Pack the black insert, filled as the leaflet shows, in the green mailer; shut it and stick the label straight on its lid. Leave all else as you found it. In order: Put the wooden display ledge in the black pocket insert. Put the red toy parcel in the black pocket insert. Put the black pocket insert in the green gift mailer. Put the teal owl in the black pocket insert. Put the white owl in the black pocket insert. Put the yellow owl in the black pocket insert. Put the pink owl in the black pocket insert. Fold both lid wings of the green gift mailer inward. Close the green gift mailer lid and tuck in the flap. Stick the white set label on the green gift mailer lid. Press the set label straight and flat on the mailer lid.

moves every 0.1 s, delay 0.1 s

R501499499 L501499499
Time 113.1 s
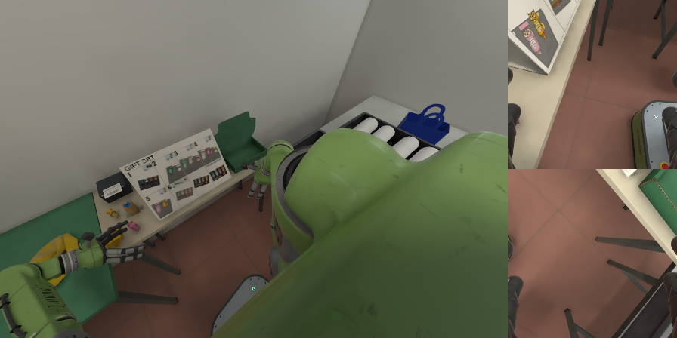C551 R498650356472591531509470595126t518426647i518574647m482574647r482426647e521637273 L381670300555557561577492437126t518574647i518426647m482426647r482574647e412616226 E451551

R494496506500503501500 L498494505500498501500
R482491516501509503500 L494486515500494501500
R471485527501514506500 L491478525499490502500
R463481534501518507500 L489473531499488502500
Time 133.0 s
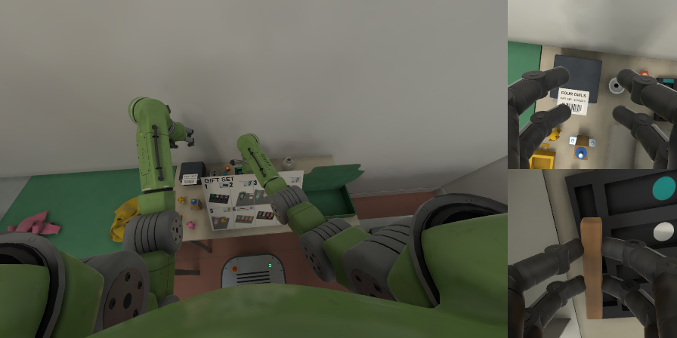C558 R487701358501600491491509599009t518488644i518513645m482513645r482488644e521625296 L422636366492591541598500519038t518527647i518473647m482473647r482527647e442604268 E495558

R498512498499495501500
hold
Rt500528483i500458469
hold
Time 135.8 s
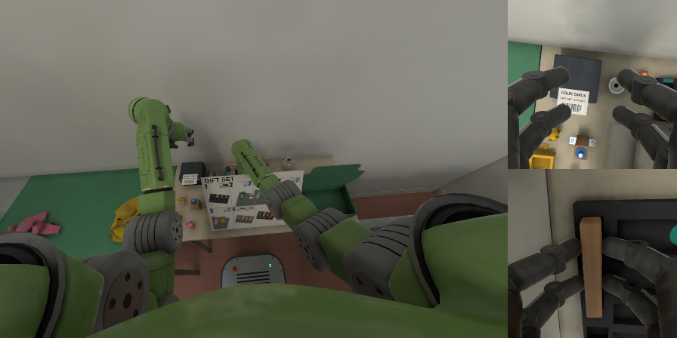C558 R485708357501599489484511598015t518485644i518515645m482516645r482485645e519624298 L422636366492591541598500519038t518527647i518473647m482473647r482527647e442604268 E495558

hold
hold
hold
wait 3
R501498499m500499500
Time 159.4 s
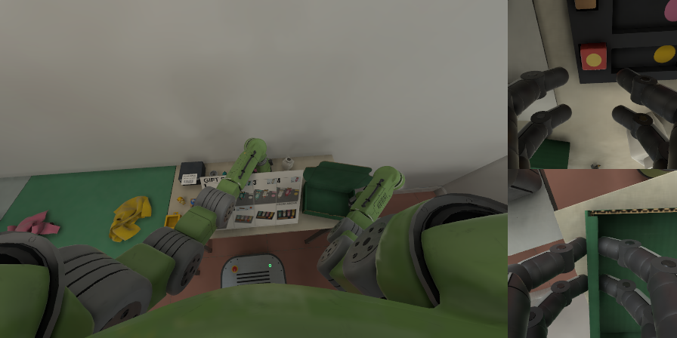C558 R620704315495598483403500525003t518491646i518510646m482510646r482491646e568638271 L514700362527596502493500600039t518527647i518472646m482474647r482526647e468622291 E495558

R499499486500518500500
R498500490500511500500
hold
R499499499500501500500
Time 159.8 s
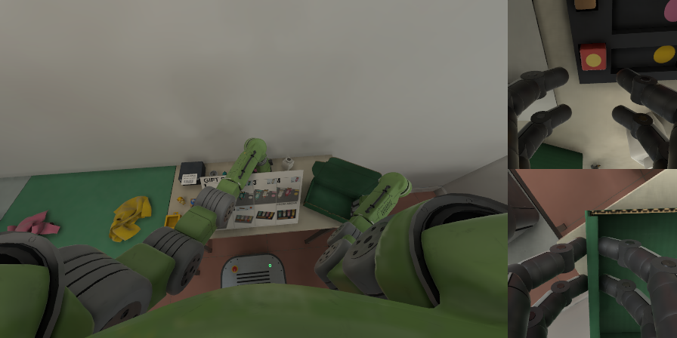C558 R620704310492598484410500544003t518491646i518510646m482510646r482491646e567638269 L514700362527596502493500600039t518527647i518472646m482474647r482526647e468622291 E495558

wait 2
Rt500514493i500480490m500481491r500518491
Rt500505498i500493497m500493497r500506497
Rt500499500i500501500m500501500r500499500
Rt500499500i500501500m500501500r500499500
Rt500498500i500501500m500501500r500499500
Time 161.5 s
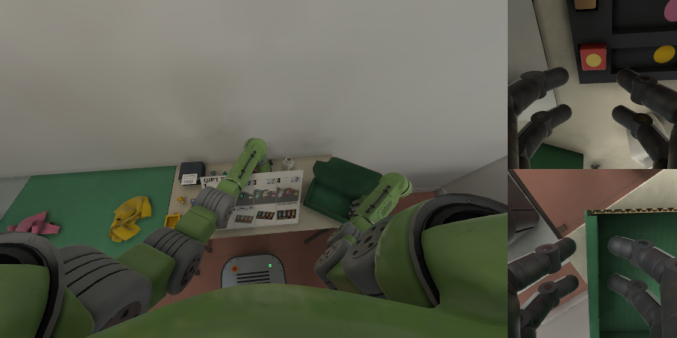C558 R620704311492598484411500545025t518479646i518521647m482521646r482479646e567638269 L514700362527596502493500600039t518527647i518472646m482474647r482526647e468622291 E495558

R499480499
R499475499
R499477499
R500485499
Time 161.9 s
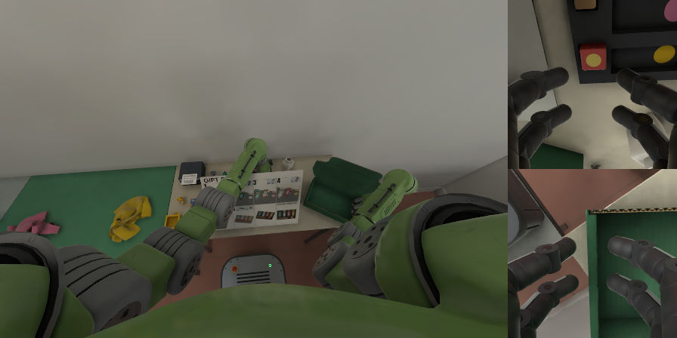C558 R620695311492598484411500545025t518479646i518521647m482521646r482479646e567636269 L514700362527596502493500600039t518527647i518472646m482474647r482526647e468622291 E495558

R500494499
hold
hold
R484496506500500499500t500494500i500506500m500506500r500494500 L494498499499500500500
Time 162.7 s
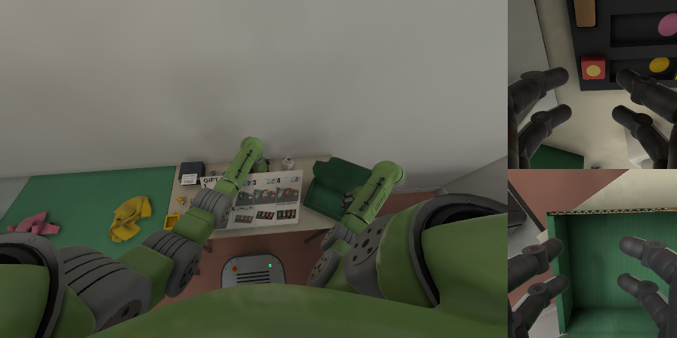C558 R605689318498599484412506546056t518463646i518536647m482536647r482464647e559635267 L508698362526597500493502600039t518527647i518472646m482474647r482526647e465622291 E495558

R454471525501505496500t500482500i500519500m500519500r500481500 L476493498498501501500
R457470527501507496500t500482500i500519500m500519500r500481500 L475493498498501501500
R459470530501510496500t500483500i500519500m500519500r500481500 L474491499498500501500
R460472534501512496500t500486500i500516499m500516500r500484500 L472491498499500501500
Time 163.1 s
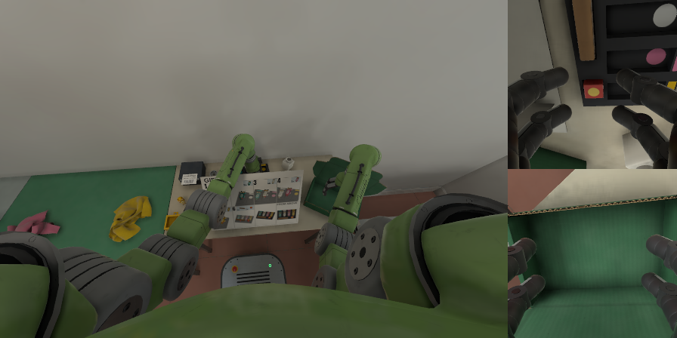C558 R587677329504599485417511555102t518440647i518559647m482559647r482441647e554629269 L498695361524597497494504600039t518527647i518472646m482474647r482526647e461623290 E495558

R461475537502514496500t500490500 L469492497499500501500
R461481539503517497500t500495500 L467492496499501501500
R461488541503520497500i500502500 L465491496499501501500
R460495541503524496500e492477530 L464491495e492501499
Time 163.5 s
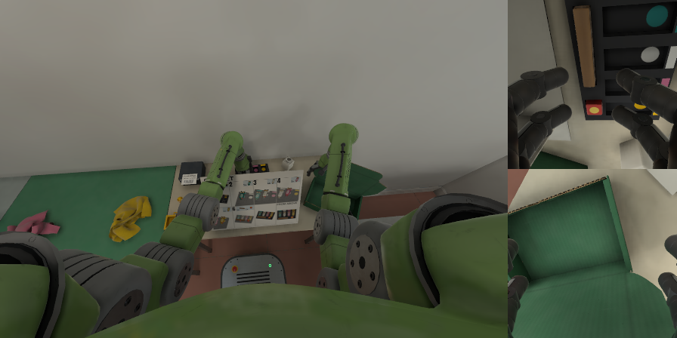C558 R571669345507599487433514573122t518430647i518569646m482569647r482431647e551621279 L485692360523597496495505600039t518527647i518472646m482474647r482526647e456624287 E495558

R458502540504527496500 L463492495e486505495
R457509536505529497500 L463492495e486504494
R456515531506531497500 L463493494
R456516524506532498500 L466492495500500500500
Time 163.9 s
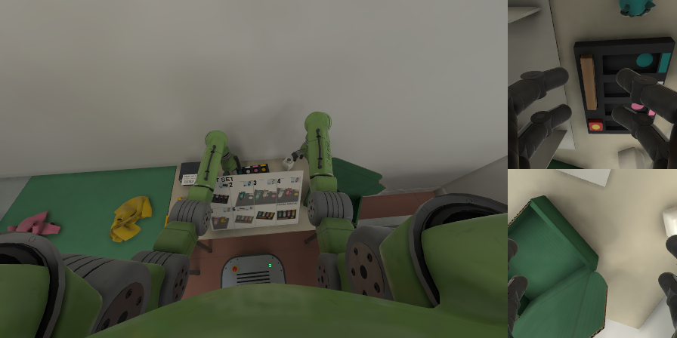C558 R554673361508599489470513594123t518430647i518569647m482569647r482431647e547616290 L470690358523597496495505600039t518527647i518472646m482474647r482526647e450626283 E495558

R456519517506533498500 L468493494
R456519512505533499500 L470493495501499499500
R456518508505532499500 L471494496
R457517505505532499500 L472494496
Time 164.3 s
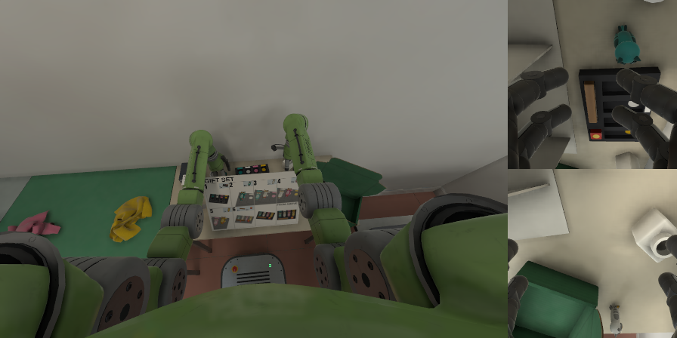C558 R535681367506599492516507598123t518430647i518569647m482569647r482431647e540615295 L457687357524597497494504600039t518527647i518472646m482474647r482526647e445627281 E495558

R458516503505533500500 L474494496501500500500
R459513502505533500500 L475494496
R461512500504533500500 L476495497501500499500
R462509500503533501500 L477495497501500499500
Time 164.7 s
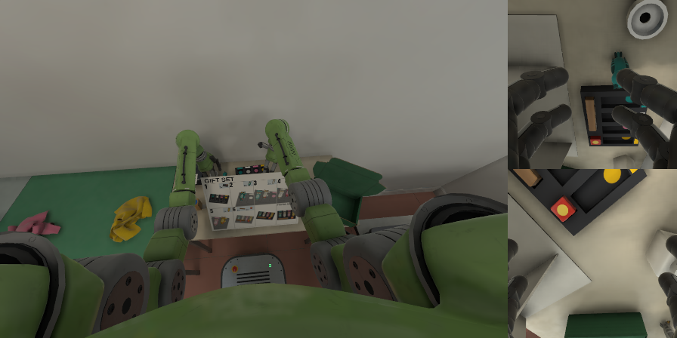C558 R518687368504600495559501580123t518430647i518569647m482569647r482431647e534614296 L446685355525597499494503600039t518527647i518472646m482474647r482526647e442626279 E495558

R463507500503533501500e486500505 L478495497501499499500
R464505502503533501500e485500506 L479494497
R466504503503532501500e485498507 L480495497501500499500
R468501507503532502500e485492510 L481494498502500499500
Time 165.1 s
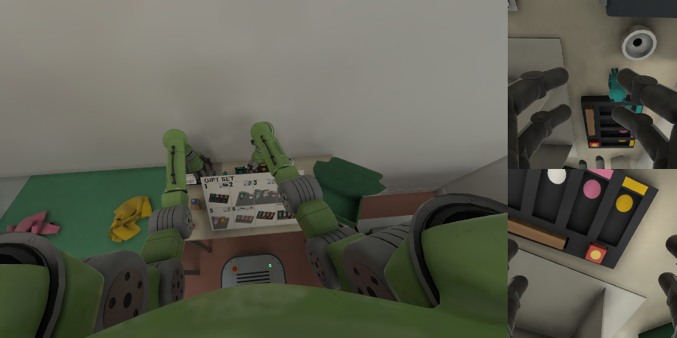C558 R503689369502600498590499544123t518430647i518569647m482569647r482431647e528612299 L438682355527596500493502600039t518527647i518472646m482474647r482526647e438626279 E495558

R471501507503531502500e486491512 L483495498
R482499505502520501500e491494508 L490497498
L497499498e498496501
hold
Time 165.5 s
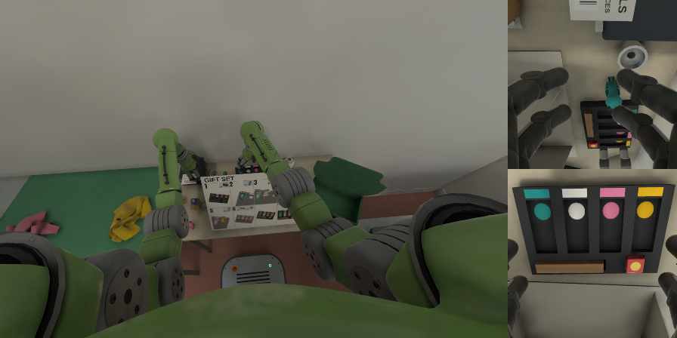C558 R494689371501600500599499516123t518430647i518569647m482569647r482431647e524610301 L433681354527596501493501600039t518527647i518472646m482474647r482526647e437625278 E495558

hold
hold
hold
R501499499 L501499500
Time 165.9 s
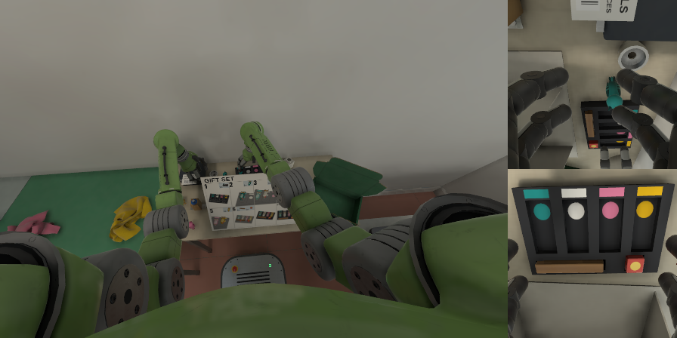C558 R494690371500600500599500517123t518430647i518569647m482569647r482431647e524610301 L433682354527596502493500600039t518527647i518472646m482474647r482526647e436625279 E495558

R502499499 L502499500
hold
hold
hold
R501511499
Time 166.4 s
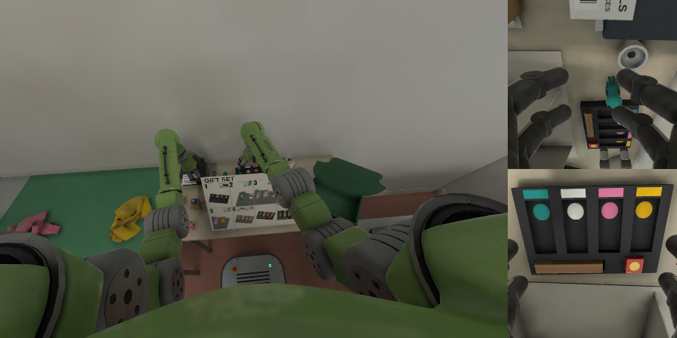C558 R495690371500600500599500517123t518430647i518569647m482569647r482431647e524610301 L433682354527596501493501600039t518527647i518472646m482474647r482526647e437625279 E495558

R501523500
R501530500
R500530500
R500528499
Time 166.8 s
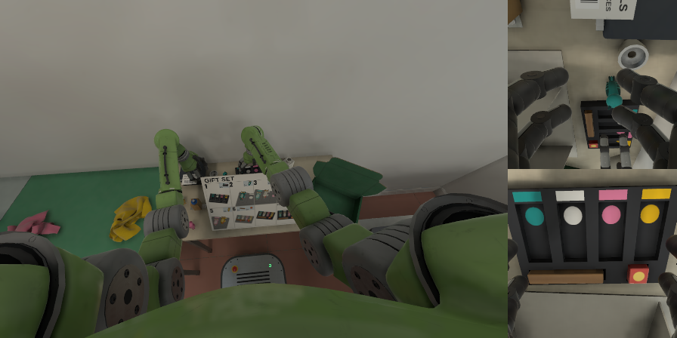C558 R495699372500600500599500517123t518430647i518569647m482569647r482431647e523613304 L433682354527596501493500600039t518527647i518472646m482474647r482526647e437625279 E495558

R501523499e498508506 Le500499502
R501519499
R501516498
R501509499
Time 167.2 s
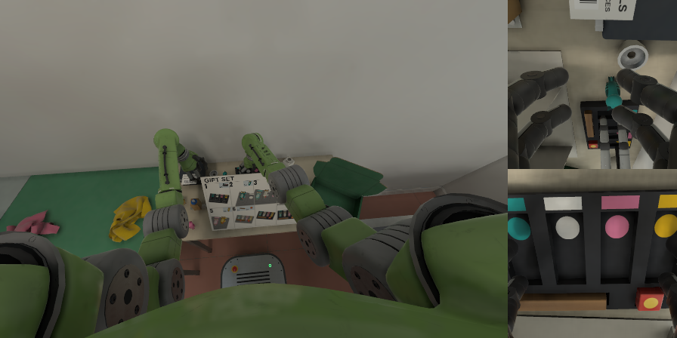C558 R495708372500600500599500517123t518430647i518569647m482569647r482431647e522614307 L433681354527596501493500600039t518527647i518472646m482474647r482526647e437624278 E495558

hold
R501499499
hold
Rt500504500i500497500m500498500r500502500
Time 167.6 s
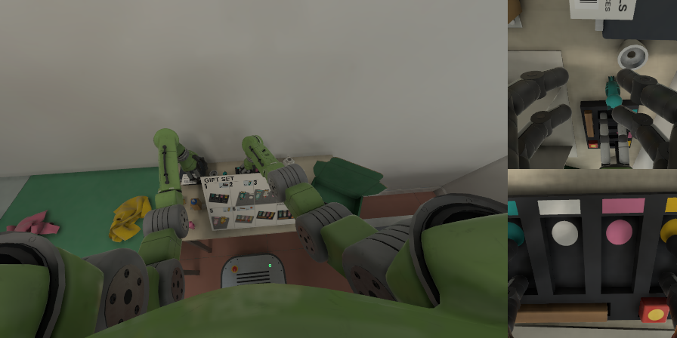C558 R495710372500600500599500517123t518430647i518569647m482569647r482431647e522614307 L433681354527596501493500600039t518527647i518472646m482474647r482526647e437624278 E495558

Rt500509500i500492500m500493500r500508500
Rt500512500i500488500m500489500r500511500
Rt500507500i500497500m500496500r500504500
Rt500507501i500486502m500487502r500513502
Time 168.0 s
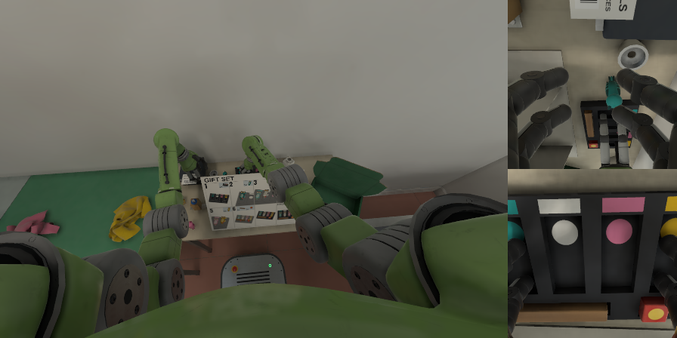C558 R495710372500600500599500517104t518440647i518561647m482561647r482440647e522614307 L433681354527596501493500600039t518527647i518472646m482474647r482526647e437624279 E495558

Rt500522502i500463501m500464501r500536501
Rt500538498i500441491m500442492r500557492
Rt500540497i500440489m500441490r500559490
hold
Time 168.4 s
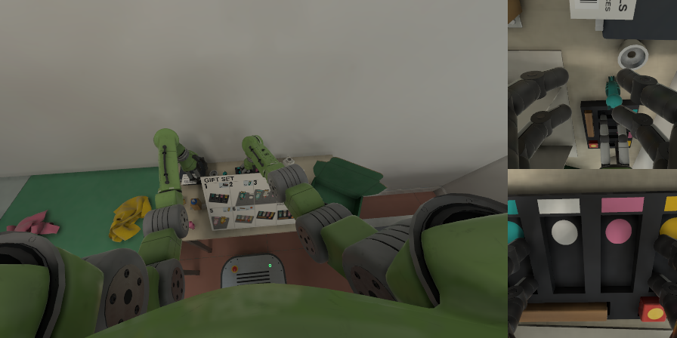C558 R495710372500600500599500517100t518442648i518558648m482558648r482442648e522614307 L433681354527596501493500600039t518527647i518472646m482474647r482526647e437624279 E495558

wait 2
Ri500442490m500443491
Rt500537497i500443491m500445492r500556491
R501497498t500535498i500446492m500447493r500554493
R501486498t500534498i500447493m500448494r500552493e503505494
R501472498i500448493m500449494e505505489
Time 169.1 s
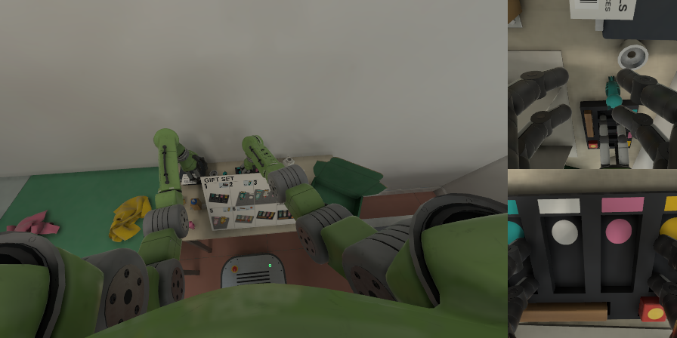C558 R495708371500600500599500517100t518442648i518558648m482558648r482442648e522615305 L433681354527596501493501600039t518527647i518472646m482474647r482526647e437624278 E495558

R503459495t500533498i500449493m500450494r500551493
R508451493i500449494r500551494
R520448494501498500500
R531447497502496500500
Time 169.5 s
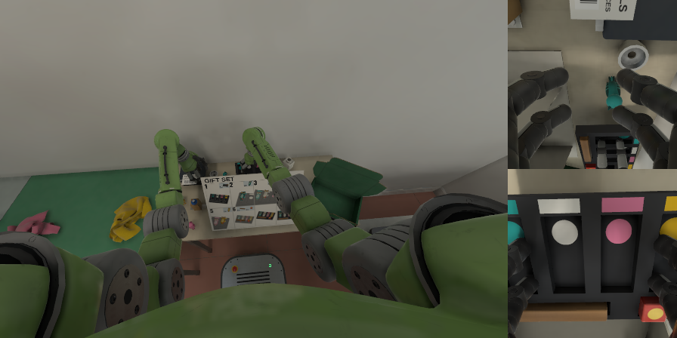C558 R499691370500600502598500518100t518442648i518558648m482558648r482442648e527616297 L433682354527596501493501600039t518527647i518472646m482474647r482526647e437625279 E495558

R539449498502495500500t500532499i500450494m500451495r500550494
R541449499502494499500
R542450500502494499500
R542450500502495499500
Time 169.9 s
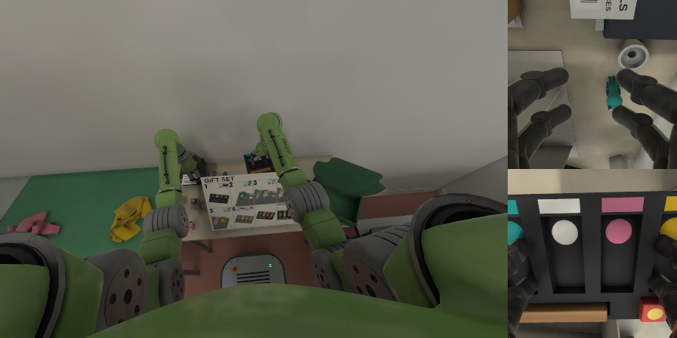C558 R514670370500600506597499525100t518442648i518558648m482558648r482442648e534612291 L433682354527596501493501600039t518527647i518472646m482474647r482526647e436624279 E495558

R542449500502495499500e515488497
R542449499503494499500
R544452500503492499500
R547456500502489498500
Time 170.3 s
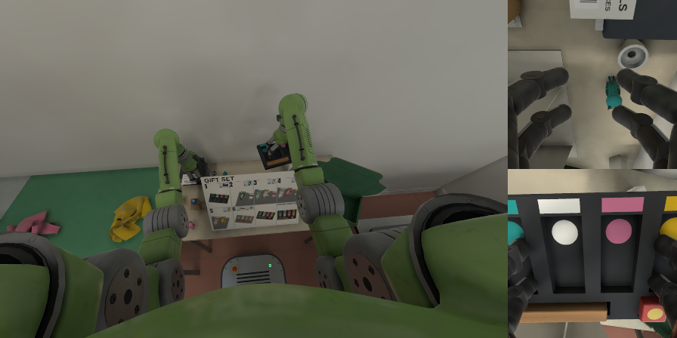C558 R532649371499599511594497534100t518442648i518558648m482558648r482442648e541607289 L433681354527596501493500600039t518527647i518472646m482474647r482526647e436624279 E495558

R552463502502482497500
R555472503502477495500
R551483501502473494500
R543492497502471494500
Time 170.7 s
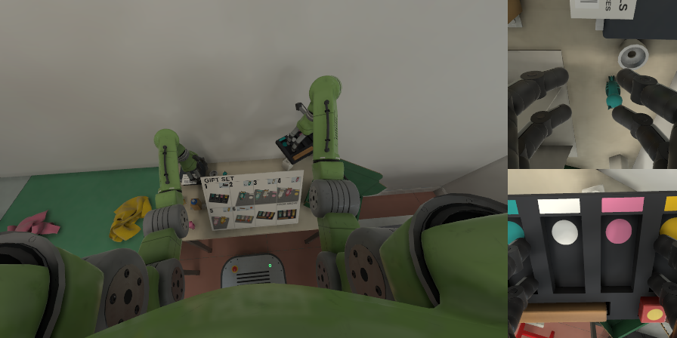C558 R553638372501599515579490561100t518442648i518558648m482558648r482442648e548603291 L433681354527596501493501600039t518527647i518472646m482474647r482526647e436624279 E495558

R534497492501470493500e511512499 Le500499501
R526499487500470493500
R520499483500470494500
R517499480499470494500e504504486
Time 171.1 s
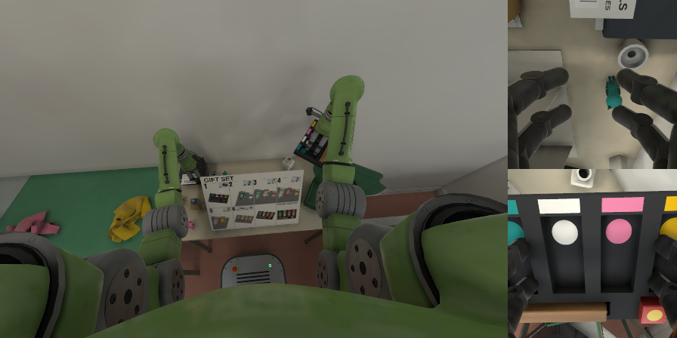C558 R565636368502599517544484588100t518442648i518558648m482558648r482442648e552607288 L433681354527596501493500600039t518527647i518472646m482474647r482526647e436624279 E495558

R514501478499470494500e503505486 Le500502500
R512501478499470494500e502505485
R511502477498470494500e501506485
R510501477498470494500e500505484
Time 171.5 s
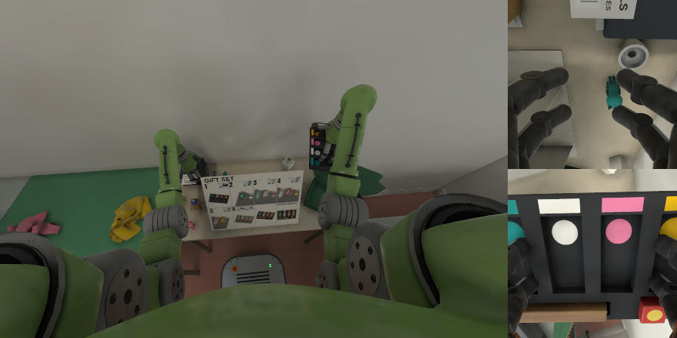C558 R571638359504599517501483599100t518442648i518558648m482558648r482442648e553611281 L433682354527596501493501600039t518527647i518472646m482474647r482526647e436624279 E495558

R509502476498470494500e500507484
R509502475498470494500e500510485 Le500500501
R510503475498470494500
R510505475498470494500
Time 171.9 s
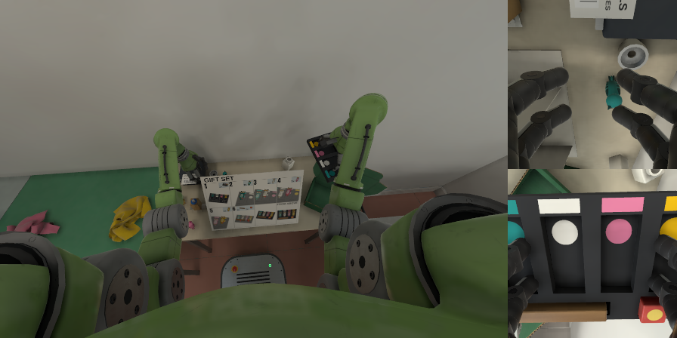C558 R575638349505598517458487590100t518442648i518558648m482558648r482442648e553614274 L433681354527596501493501600039t518527647i518472646m482474647r482526647e436624279 E495558

R511508474497469494500e499506482
R513512474497470495500e498505481
R515519474496471496500e499509482 Le500499501
R517527474495473496500e499513484 Le500499501
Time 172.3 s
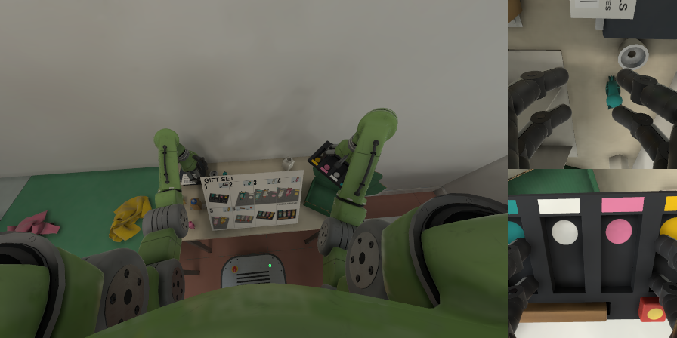C558 R580644339505599515423494564100t518442648i518558648m482558648r482442648e552618266 L433681355527596501493501600039t518527647i518472646m482474647r482526647e436623279 E495558

R519534479495480498500
R519539484495487500500e501512493
R518542489495494501500 Le499504499
R517543492495498501500
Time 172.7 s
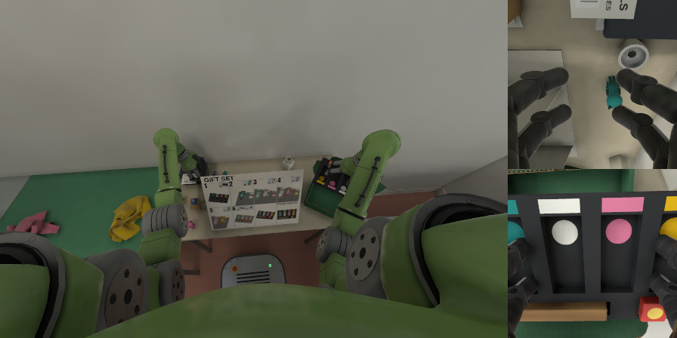C558 R588660332503600509411498546100t518442648i518558648m482558648r482442648e552623263 L433681355527596502493500600039t518527647i518472646m482474647r482526647e436623279 E495558

R517543493495499501500
R517542493495499501500
R515539494496500501500
R512536496497500501500
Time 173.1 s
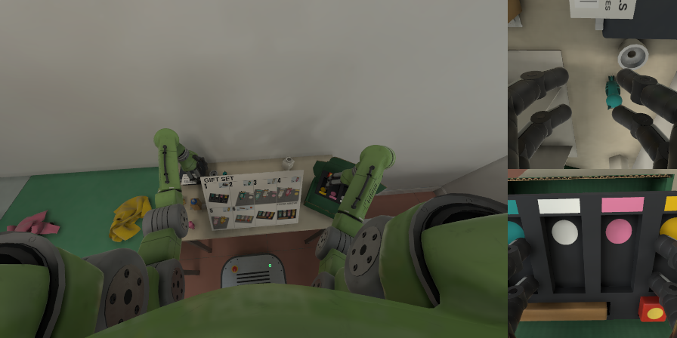C558 R595677330500600501411499545100t518442648i518558648m482558648r482442648e555630264 L433681355527596501493500600039t518527647i518472646m482474647r482526647e436624279 E495558

R508531499
R504527501
R502523502
R501520502
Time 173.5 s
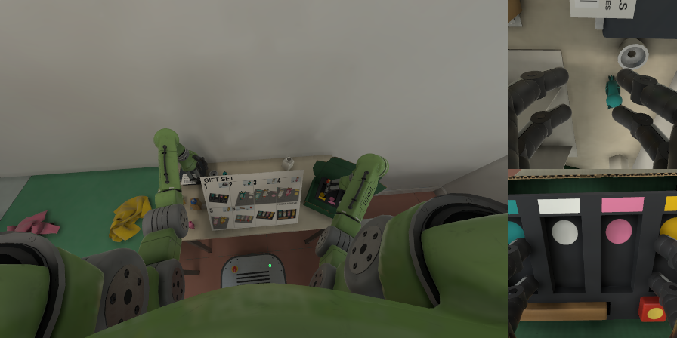C558 R597690330499600500410499544100t518442648i518558648m482558648r482442648e556633265 L433681355527596501493500600039t518527647i518472646m482474647r482526647e436624279 E495558

R501512502
R500504500
hold
hold
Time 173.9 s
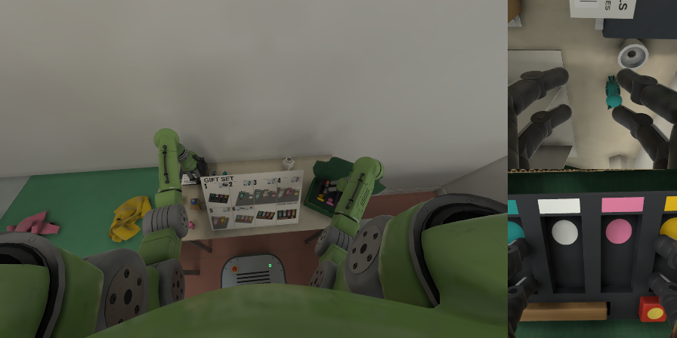C558 R597693330500600500410500545100t518442648i518558648m482558648r482442648e556634266 L433681354527596501493501600039t518527647i518472646m482474647r482526647e436624279 E495558

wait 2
R499500499
hold
R499500499
hold
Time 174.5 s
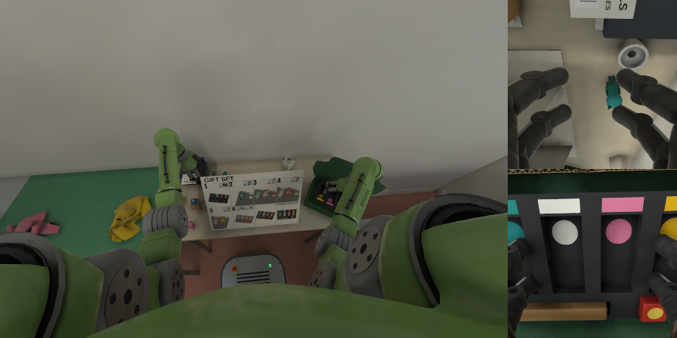C558 R597693331500600500411500545100t518442648i518558648m482558648r482442648e556634265 L433681355527596501493501600039t518527647i518472646m482474647r482526647e436624279 E495558

hold
R499509499
R498519500
R498524500
R499523500
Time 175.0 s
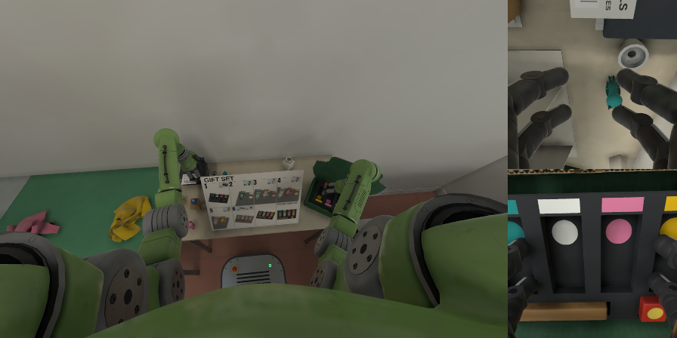C558 R597700331499600500411500545100t518442648i518558648m482558648r482442648e556636266 L433681355527596501493500600039t518527647i518472646m482474647r482526647e436624279 E495558

R499522499
R500518499
R500514498
R500510498
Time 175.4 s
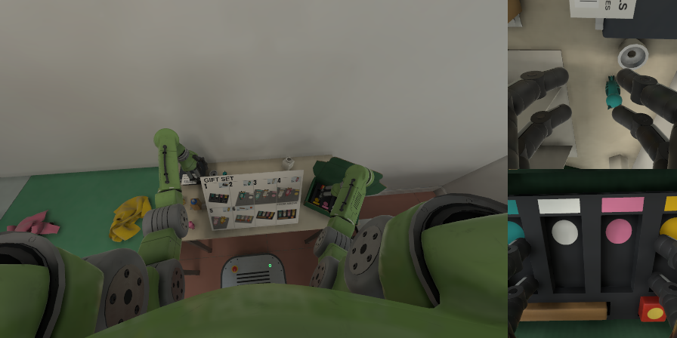C558 R597708331499600500410499545100t518442648i518558648m482558648r482442648e556638266 L433681354527596501493500600039t518527647i518472646m482474647r482526647e436624279 E495558

R500505499
hold
hold
R499500499500500500500t500524500i500461498m500462498r500538498
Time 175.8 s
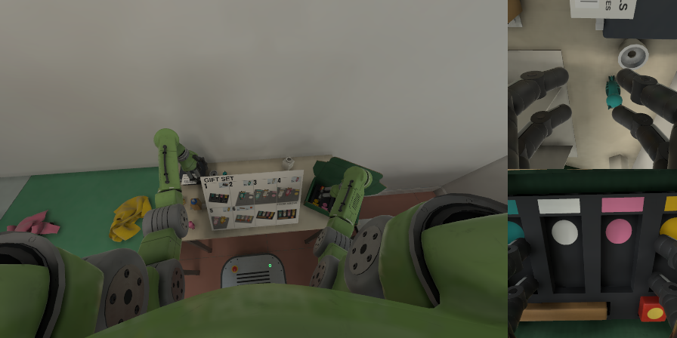C558 R597709331500600500411500545100t518442648i518558648m482558648r482442648e556638266 L433681355527596501493500600039t518527647i518472646m482474647r482526647e436624279 E495558

Rt500508501i500487501m500487501r500513501
Rt500499500i500501500m500501500r500499500
Rt500499500i500501500m500501500r500499500
Rt500499500i500502500m500502500r500499500
Rt500498500i500502500m500502500r500499500
Rt500494500i500506501m500506501r500495501
Rt500491500i500509500m500509500r500490500
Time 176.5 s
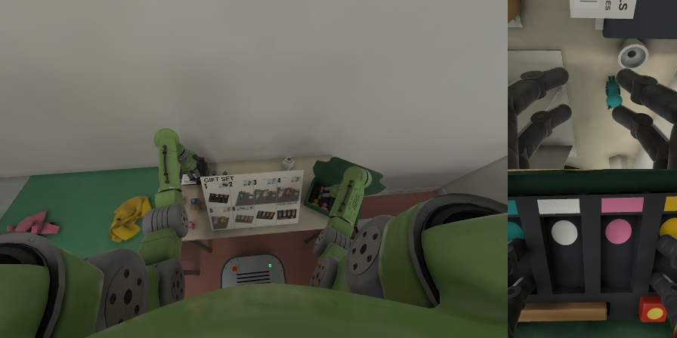C558 R597710331500600500411500545107t518438647i518562647m482562648r482439647e556638266 L433681355527596501493500600039t518527647i518472646m482474647r482526647e436624279 E495558

Rt500494499i500506499m500507499r500492499
Ri500502499r500497499
Rm500500499
Rr500501500
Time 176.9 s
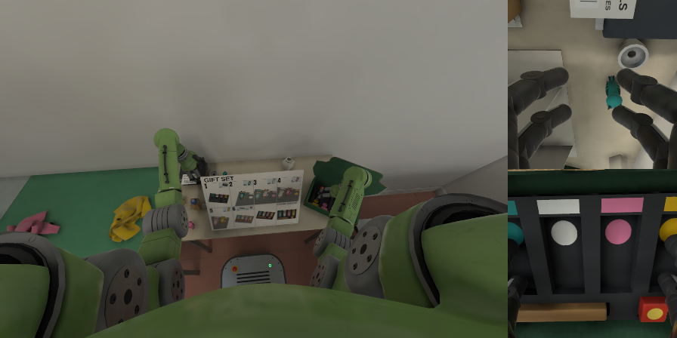C558 R597710331500600500411500545121t518431646i518568647m482569647r482431647e556638266 L433681355527596501493500600039t518527647i518472646m482474647r482526647e436624279 E495558

hold
hold
R500493500
R500487500
R500483499
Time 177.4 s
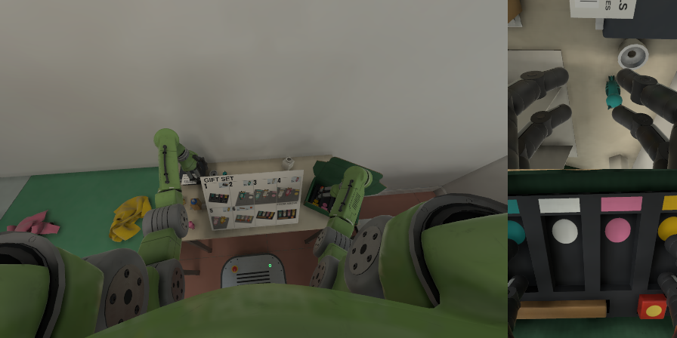C558 R597707331500600500411500545121t518431646i518568647m482569647r482431647e556637266 L433681355527596501493501600039t518527647i518472646m482474647r482526647e436624279 E495558

R500483498
R500488499
hold
hold
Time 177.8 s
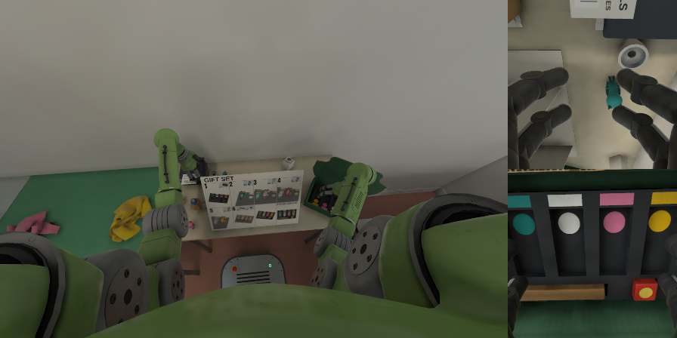C558 R597703331500600500411500545121t518431646i518568647m482569647r482431647e556636266 L433681355527596501493500600039t518527647i518472646m482474647r482526647e436624279 E495558

hold
R500486499t500506501i500495500m500495500r500504500 Lt500504500i500497500m500495500r500504500
R500470499t500512501i500490500m500490500r500510500
R500454499501499499500t500512500i500489499m500489499r500511499 L501500499500499500500m500496500r500504500
R501445499502497499500i500490499m500490499r500510499 L503500500500498500500
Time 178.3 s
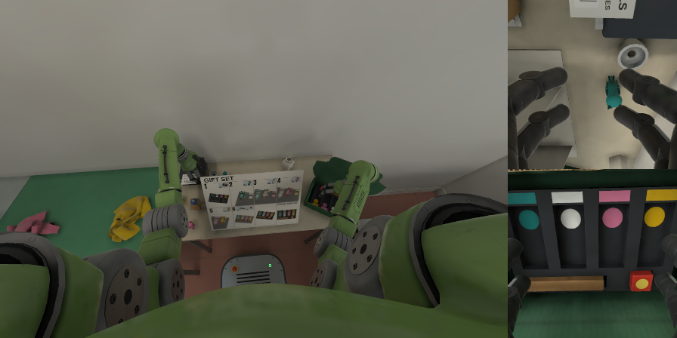C558 R597695331500600500410500545106t518439647i518561647m482561647r482438647e555634265 L433681354527596501493501600044t518530647i518470646m482470647r482530647e436624279 E495558

R503439501502497499500t500505500i500489500m500489500r500510500 L504500501500498501500
R506438502502498499500t500504500i500488500m500488500r500512500 L504499501
R509439505502499499500t500505500i500487500m500487500r500512500 L504500501499498501500
R512440508502500499500t500507500i500488500m500488500r500512500 L505500501499498502500
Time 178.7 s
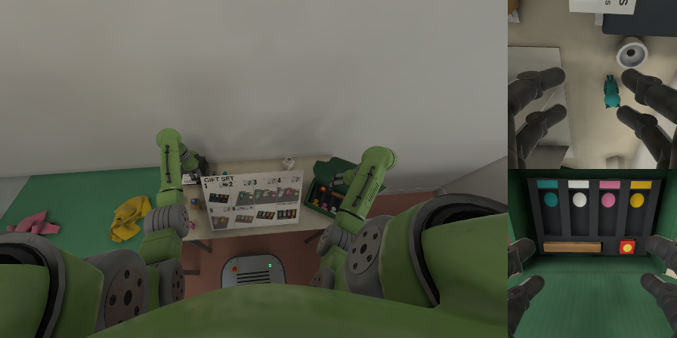C558 R599670332503600504409501541085t518447647i518548647m482548647r482451647e557625267 L435681355526596502491501600045t518531647i518470646m482469647r482531647e437624280 E495558

R516441514502503499500t500508500i500488500m500488500r500512500 L506500502499498502500
R520445520503506500500t500509500i500489500m500488500r500512500e518459524 L507500503499498501500e502500503
R525454530503511500500t500509500i500495500m500495500r500505500e522461530 L508500503499497502500e503502504
R528466538503516501500t500508500i500495500m500495500r500505500 L508500503499496502500
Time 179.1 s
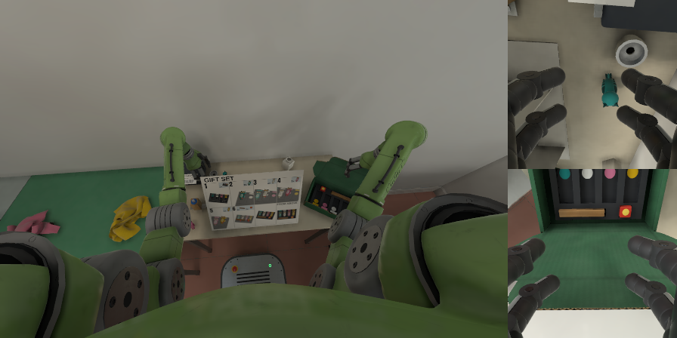C558 R606648339504600508412500547062t518456647i518534647m482534647r482465647e564611277 L437682357524597501487503599045t518531647i518470646m482469647r482531647e439625281 E495558

R528485545502522502500t500511500r500503500 L509501503499496502500
R527501548502528502500t500504499i500492499m500492499r500508499 L510501504498496502500
R521518544502532502500t500516496i500475493m500475493r500526493 L510501504498497502500
R514528537502534502500t500503500i500501500m500501500r500501500 L509500503499497502500
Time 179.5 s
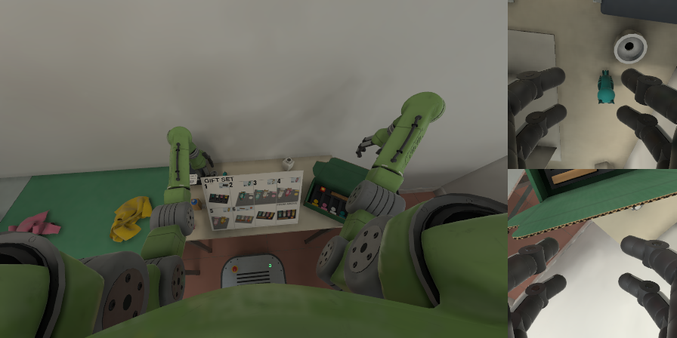C558 R617644358503600508433496574046t518466646i518529646m482528646r482471646e574603293 L441683358521598499481505598045t518531647i518470646m482469647r482531647e440624283 E495558

R507533528501535502500r500494501 L507499502499497502500
R502533521501535502500i500513503 L506499501499497502500
R497531516501535502500m500506501 L505500501499497501500
R495528513500535502500 L505501501499498501500
